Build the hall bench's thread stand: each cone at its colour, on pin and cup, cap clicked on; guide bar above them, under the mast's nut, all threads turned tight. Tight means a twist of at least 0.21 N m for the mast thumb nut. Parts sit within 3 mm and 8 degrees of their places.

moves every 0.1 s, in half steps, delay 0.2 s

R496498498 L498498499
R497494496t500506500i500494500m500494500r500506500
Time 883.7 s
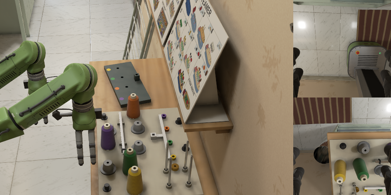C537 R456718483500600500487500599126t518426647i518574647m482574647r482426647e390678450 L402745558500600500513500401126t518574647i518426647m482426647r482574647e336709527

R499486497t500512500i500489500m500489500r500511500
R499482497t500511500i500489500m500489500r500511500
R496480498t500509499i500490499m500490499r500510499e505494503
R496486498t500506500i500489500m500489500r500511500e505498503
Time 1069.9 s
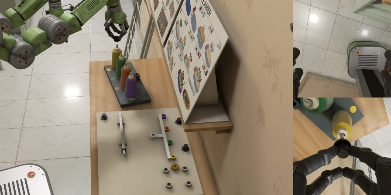C537 R469728674509597522407500538013t519488647i518516647m482506643r482495643e411686606 L392745706500600500539500408126t518574647i518426647m482426647r482574647e337709658

hold
R499498497
hold
R500496496
hold
R500498496
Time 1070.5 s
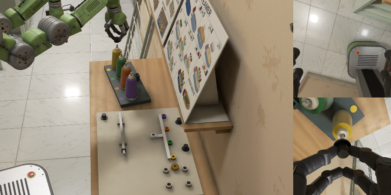C537 R469729674509597523407500538013t519488647i518516647m482506643r482495643e411686606 L392745706500600500539500408126t518574647i518426647m482426647r482574647e337709658

hold
hold
R498502495501500503500
R496508494500500504500
R496512494499500506500
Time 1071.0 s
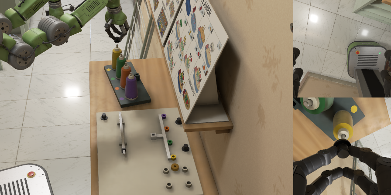C537 R470729674509597523407500538013t519488647i518516647m482506643r482495643e411686605 L392745706500600500539500408126t518574647i518426647m482426647r482574647e337709658

R496512494501500507500t500509496
R498512495
R497512496
R497512496
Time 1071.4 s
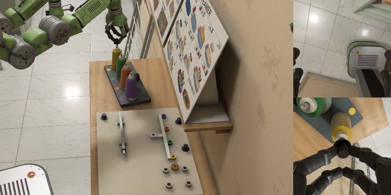C537 R469731673505597523407496538013t519487647i518516647m482506643r482495643e412686605 L392745706500600500539500408126t518574647i518426647m482426647r482574647e337709658

R497514496
hold
R499502497
hold
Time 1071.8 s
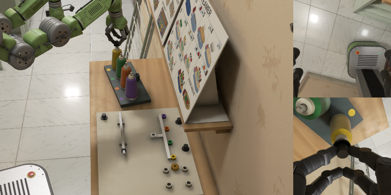C537 R469735673505597523407496538013t519487647i518516647m482506643r482495643e412688605 L392745706500600500539500408126t518574647i518426647m482426647r482574647e337709658

hold
R499506497i500479490
R499514497
R499520497
R499520497
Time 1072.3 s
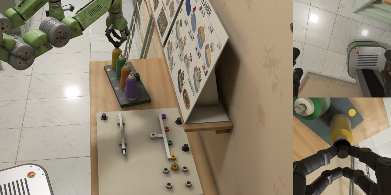C537 R469736673505597523408496538013t519487647i518516647m482506643r482495643e412689605 L392745706500600500539500408126t518574647i518426647m482426647r482574647e337709658

R497524496
R497530496497500501500
R497530496
R498526495t500513495i500481492
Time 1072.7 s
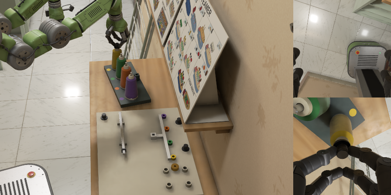C537 R469737673505597523407496538013t519487646i518516647m482506643r482495643e412689605 L392745705500600500539500408126t518574647i518426647m482426647r482574647e337709658

R498512495
R498498495t500509497i500485495m500494497r500506497
R499494497t500502499i500494498m500498499r500502499
Rt500499500i500499500m500501500r500499500
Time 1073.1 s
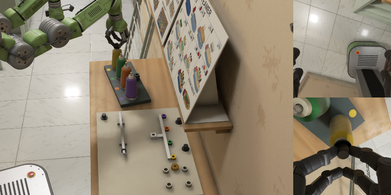C537 R469737673505597522407496538013t518488646i518517647m482506643r482495643e412688606 L392745706500600500539500408126t518574647i518426647m482426647r482574647e337709658

Rt500498500i500501500m500501500r500499500
R496496496t500498500i500502500m500502500r500498500
Rt500497500i500503500m500502500r500498500
Rt500494500i500505500m500508501r500492501
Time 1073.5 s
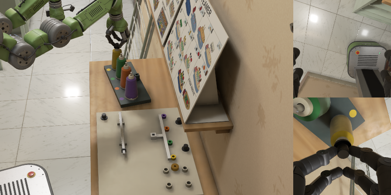C537 R469737673505597522407496538016t518486646i518518647m482508644r482493644e412689605 L392745706500600500539500408126t518574647i518426647m482426647r482574647e337709658

Rt500493501i500506500m500512502r500487502
Rt500494500i500503499m500511502r500487502
Rm500508501
Rt500498500m500505501r500495501
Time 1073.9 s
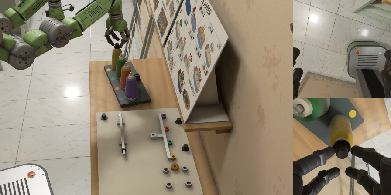C537 R469737673505597522407496538028t518479647i518523647m482517645r482484645e412689605 L392745706500600500539500408126t518574647i518426647m482426647r482574647e337709658

hold
hold
hold
R494486486r500499500
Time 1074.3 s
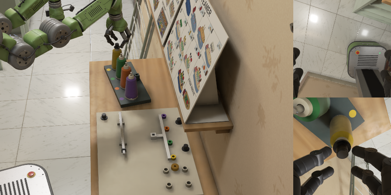C537 R469737673505597522407496538031t518477647i518523646m482523646r482477646e412689605 L392745706500600500539500408126t518574647i518426647m482426647r482574647e337709658

R487472471
R483462453
R481462439500498500500
R480474423500496500500
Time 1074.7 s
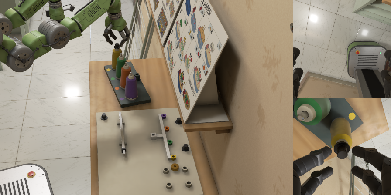C537 R467732669505597522407496538031t518476647i518523646m482523646r482477646e410689602 L392745706500600500539500408126t518574647i518426647m482426647r482574647e337709658

R481492412500492500500
R484512403500490500500
R487522395500490500500
R489532392498488499500
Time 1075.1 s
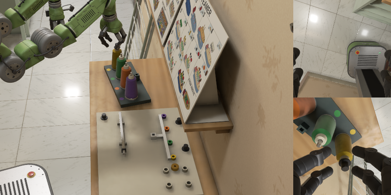C537 R464730652505597524406497534031t518476647i518523646m482523646r482477646e404695590 L392745706500600500539500408126t518574647i518426647m482426647r482574647e337709658

R491534393497488501500
R492538395497488501500e478540446 Le502498501
R494536396497488501500
R495538394496486500500
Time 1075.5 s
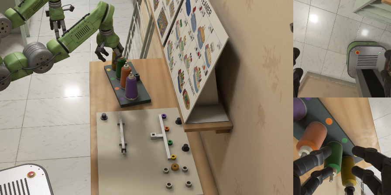C537 R462737630504597524403498526031t518476647i518523646m482523646r482477646e398704578 L392745705500600500539500408126t518574647i518426647m482426647r482574647e337709658

R495536394496486500500
R493534394496488500500
R491530393496488500500
R489528396496486500500
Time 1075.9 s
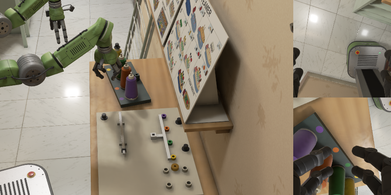C537 R461744609503597522401499517031t518476647i518523646m482523646r482477646e392710567 L392745705500600500539500408126t518574647i518426647m482426647r482574647e337709658

R489530401493486501500
R489534419491488500500
R490538439491490500500
R494538463494494499500
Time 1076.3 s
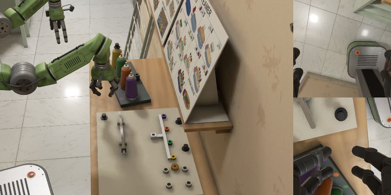C537 R459750589501598519400500508031t518476647i518523646m482523646r482477646e387714561 L392745705500600500539500408126t518574647i518426647m482426647r482574647e337709658

R496534482
R496522494
hold
R498498499498500499500
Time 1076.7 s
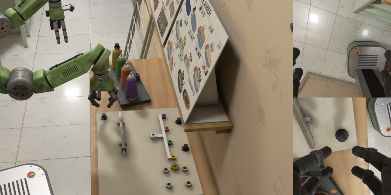C537 R458757584501599517400500505031t518476647i518523646m482523646r482477646e385718560 L392745705500600500539500408126t518574647i518426647m482426647r482574647e337709658

R498498499
hold
hold
hold
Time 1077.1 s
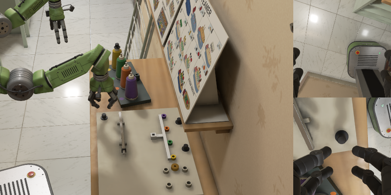C537 R458757584501599516400500505031t518476647i518523646m482523646r482477646e385718560 L392745705500600500539500408126t518574647i518426647m482426647r482574647e337709658

R497500501
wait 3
R498516499
R500534500
R500544500
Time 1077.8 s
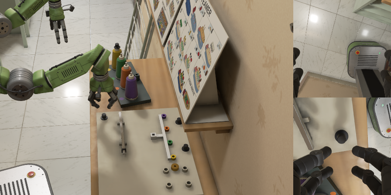C537 R458758584501599516400500505031t518476647i518523646m482523646r482477646e385718560 L392745705500600500539500408126t518574647i518426647m482426647r482574647e337709658

R500544500
R498536499500500500500
R496528498
R498514499
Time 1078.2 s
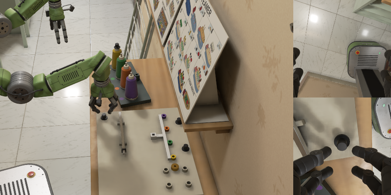C537 R459767584501599516400500505031t518476647i518523646m482523646r482477646e384723560 L392745705500600500539500408126t518574647i518426647m482426647r482574647e337709658

hold
R498498499
Rt500503500i500498500m500498500r500502500
Rt500508500i500493500m500492500r500508500
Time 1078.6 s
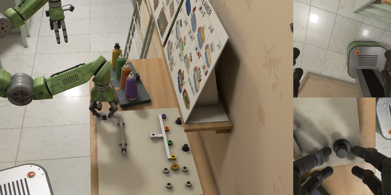C537 R458770584500599516400500505031t518476647i518523646m482523646r482477646e384724560 L392745705500600500539500408126t518574647i518426647m482426647r482574647e337709658

Rt500512500i500489500m500489500r500511500
Rt500507500i500489500m500489500r500511500
Rt500504499i500495499m500495499r500505499
Rt500507496i500490495m500492496r500508496
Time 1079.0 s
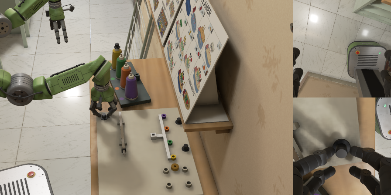C537 R458770584500599516400500505016t518485647i518517647m482515646r482484647e384724560 L392745705500600500539500408126t518574647i518426647m482426647r482574647e337709658

Rt500512494i500484492m500488493r500512493
Rt500511495i500485493r500511495
Rt500511496i500484494m500492497r500508497
hold
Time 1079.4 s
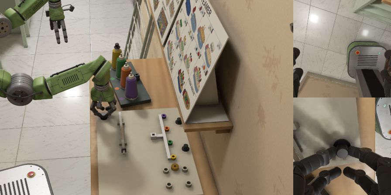C537 R458770584500599516400500505013t518486646i518515646m482506642r482494643e384724560 L392745705500600500539500408126t518574647i518426647m482426647r482574647e337709658

hold
R499480502
R500460504
R503444517
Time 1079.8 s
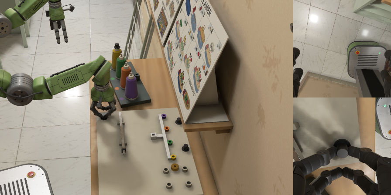C537 R458769584500599516400500505013t518487646i518515646m482506643r482494643e384723560 L392745705500600500539500408126t518574647i518426647m482426647r482574647e337709658

R506438537
R513436564500498500500
R516440584
R517442596
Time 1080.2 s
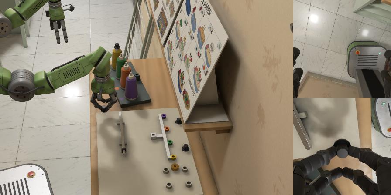C537 R460758590501599516400500505013t518487646i518515646m482506643r482494643e388716563 L392745705500600500539500408126t518574647i518426647m482426647r482574647e337709658

R516444597
R515444599
R513444598e543458553
R514442597e542456555
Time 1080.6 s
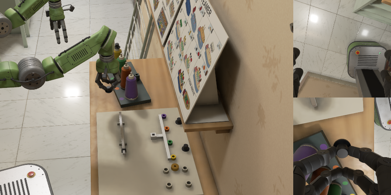C537 R464746610500599515400500504013t518487646i518515646m482506643r482494643e397707572 L392745706500600500539500408126t518574647i518426647m482426647r482574647e337709658

R517442596e545454558
R521442597
R521446596
R522448594
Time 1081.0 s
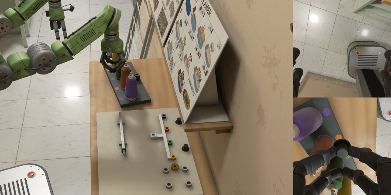C537 R467735630500599515400499504013t518487646i518515646m482506643r482494643e406697584 L392745705500600500539500408126t518574647i518426647m482426647r482574647e337709658

R521456589
R517474569
R512494548
R507514526
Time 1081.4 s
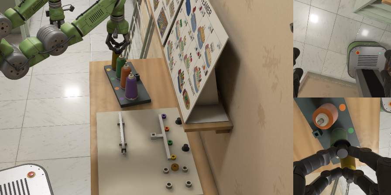C537 R472725650500599515400499504013t518487646i518515646m482506643r482494643e414686596 L392745706500600500539500408126t518574647i518426647m482426647r482574647e337709658

R504524511
R502522501
hold
hold
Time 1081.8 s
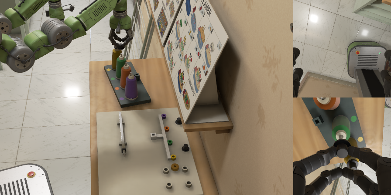C537 R473728655500599515400499504013t518487646i518515646m482506643r482494643e415687599 L392745706500600500539500408126t518574647i518426647m482426647r482574647e337708658

hold
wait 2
R498498495
hold
hold
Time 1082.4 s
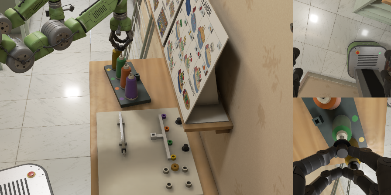C537 R474729655501599516400500504013t518487646i518515646m482506643r482494643e415687598 L392745706500600500539500408126t518574647i518426647m482426647r482574647e337708658

hold
R497504496
R497508496501500503500
R500512496
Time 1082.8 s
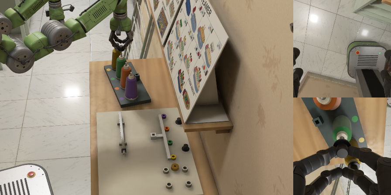C537 R473729655501599516400500504013t518487646i518515646m482506643r482494643e415687598 L392745706500600500539500408126t518574647i518426647m482426647r482574647e337708658

R500510496501500503500
R499512497
R499512497
R499514497
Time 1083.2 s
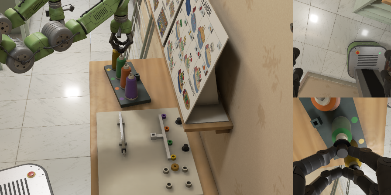C537 R474732655499599516400498504013t518487646i518515646m482506643r482494643e415688598 L392745706500600500539500408126t518574647i518426647m482426647r482574647e337708658

R497514496
R497508496
hold
hold
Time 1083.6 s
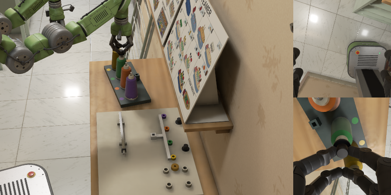C537 R474735655499599516400498504013t518487646i518515646m482506643r482494643e415690598 L392745706500600500539500408126t518574647i518426647m482426647r482574647e337708658

R498504499
R498508499502500501500
R498510499
R499508497
R499512497
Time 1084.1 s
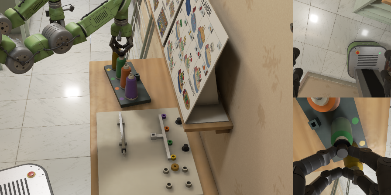C537 R474736655498599517400497504013t518487646i518515646m482506643r482494643e415691598 L392745706500600500539500408126t518574647i518426647m482426647r482574647e337708658

R497516496
R497522496
R497528496
hold
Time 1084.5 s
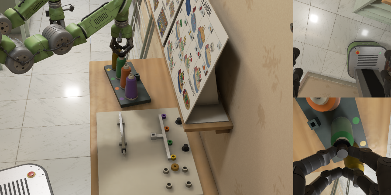C537 R474737655499599517400498504012t518487646i518515645m482506643r482494643e415692598 L392745705500600500539500408126t518574647i518426647m482426647r482574647e337708658

hold
R499512497
R497500496t500508497i500488496m500495498r500505498
R499496497t500503499i500496499m500498499r500502499
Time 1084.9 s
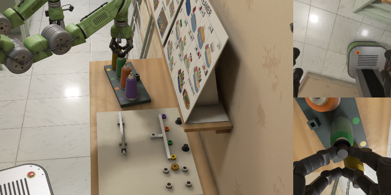C537 R474738655499599517400498504013t518487646i518515645m482506643r482494643e416691598 L392745705500600500539500408126t518574647i518426647m482426647r482574647e337709658

Rt500499500i500501500m500501500r500499500
Rt500499500i500501500m500501500r500499500
Rt500498500i500501500m500502500r500498500
Rt500498500i500502500m500502500r500498500
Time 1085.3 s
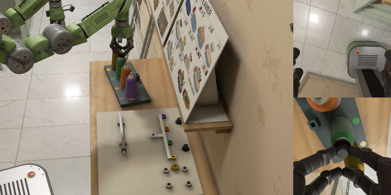C537 R474737655498599516400497504015t518485646i518517646m482507643r482493643e415691598 L392745706500600500539500408126t518574647i518426647m482426647r482574647e337709658

Rt500494500i500506500m500508501r500492501
Rt500493500i500508500m500512502r500488502
Ri500505500m500512502r500488502
Ri500501501m500509502r500492502
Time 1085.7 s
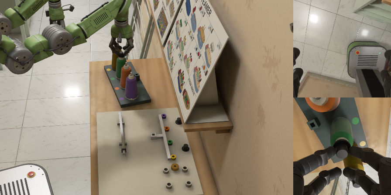C537 R474737655498599517400497504023t518481646i518520646m482512644r482488644e415691598 L392745706500600500539500408126t518574647i518426647m482426647r482574647e337708658

Rt500499500i500500501r500495501
Rm500503501
hold
hold
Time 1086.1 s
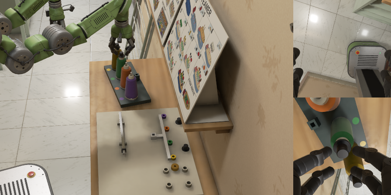C537 R474737655498599517400497504031t518477646i518524647m482522646r482478646e415691598 L392745706500600500539500408126t518574647i518426647m482426647r482574647e337708658

R497486483
R497472470
R502460452500502500500
R507458441502506501500
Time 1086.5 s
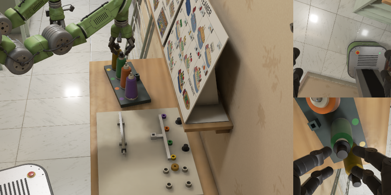C537 R474735652498599517400498504031t518477646i518524647m482523646r482477646e415691596 L392745706500600500539500408126t518574647i518426647m482426647r482574647e337708658

R523468431507514499500
R542484425510520498500
R559498418512528499500
R568506418513532497500e524520452
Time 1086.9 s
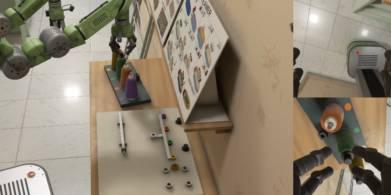C537 R479728639501598521401498513031t518477646i518524647m482523646r482477646e415691588 L392745706500600500539500408126t518574647i518426647m482426647r482574647e337708658

R570512414513536496500e521526453
R570514414514536494500e520526452
R567516415513536493500e516528454 Le504500502
R565524414513536493500
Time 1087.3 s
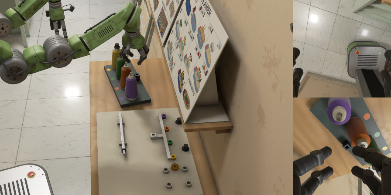C537 R494730623509595530407498536031t518477646i518524647m482523646r482477646e419695577 L392745706500600500539500408126t518574647i518426647m482426647r482574647e337709658

R560528416513536491500
R556534414513536488500
R553538412511536487500
R553540412511536487500
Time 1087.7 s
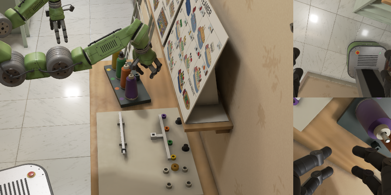C537 R507736605523591534419498559031t518477646i518524647m482523646r482477646e421702568 L392745705500600500539500408126t518574647i518426647m482426647r482574647e337709658

R555536416509536487500
R561532419508536488500
R566530421505534489500
R568530427505532489500
